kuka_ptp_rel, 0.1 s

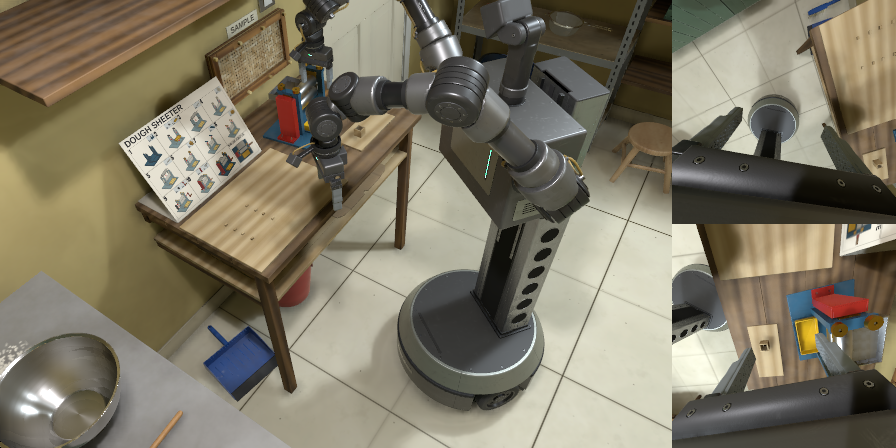R joints -11 135 -5 107 -57 36 -103, 391 -555 271, -1 0 -100, 70 -71 -1, 84. L joints 142 -9 -136 83 -38 57 -172, 528 7 328, 0 0 -100, 0 -100 0, 110. Torso joints 687. Base. Camera 772 918 1213, -18 -66 -73, -95 32 -5

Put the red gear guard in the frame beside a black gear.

END
